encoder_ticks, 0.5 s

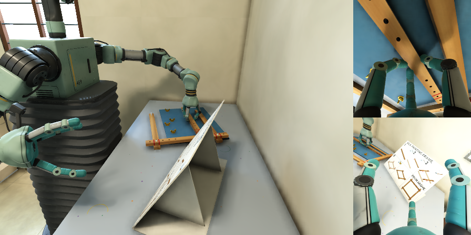R joints -36 27 64 132 -82 71 -155, 295 -396 244, 86 50 -7, 50 -86 -4, 142, tips 0 -82 147, 71 41 147, -71 41 147. L joints 85 39 -105 82 -116 85 36, 556 261 23, 0 0 -100, 96 29 0, 25, tips 0 27 146, 11 -13 142, -12 -13 141. Torso joints 381. Base. Camera 583 -795 500, -9 91 -41, 99 11 1
1644,2360,2779,3550,1111,2855,282,142,0,-82,147,71,41,147,-71,41,147,3015,2487,852,2977,727,3010,2459,25,0,27,146,11,-13,142,-12,-13,141,381,0,0,2048

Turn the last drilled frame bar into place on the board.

1644,2360,2779,3550,1111,2855,281,142,0,-82,147,71,41,147,-71,41,147,3069,2507,844,3011,743,3049,2385,6,0,-1,133,-6,3,130,4,2,130,381,0,0,2048
